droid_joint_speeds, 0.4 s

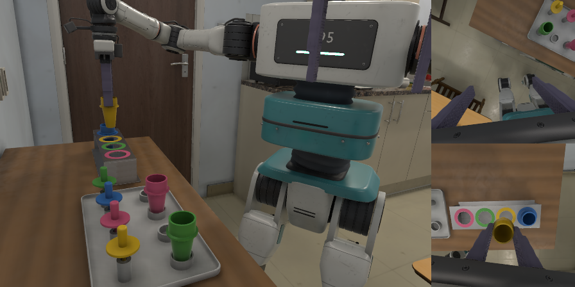R joints 95 111 -78 111 95 -105 44, 249 -552 190, 0 1 -100, -69 -73 -1, 43. L joints 127 33 -93 107 125 -98 75, 355 112 327, 0 0 -100, 0 -100 0, 128. Torso joints 347. Base. Camera 848 163 367, -82 -48 -32, -52 85 5

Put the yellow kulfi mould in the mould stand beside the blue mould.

[-0.15, 0.03, 0.11, -0.05, 0.03, 0.04, -0.07, 0.69, 0.01, 0.00, 0.00, -0.01, 0.01, -0.01, 0.00, 0.00, -0.004, 0.000, 0.000, 0.000]
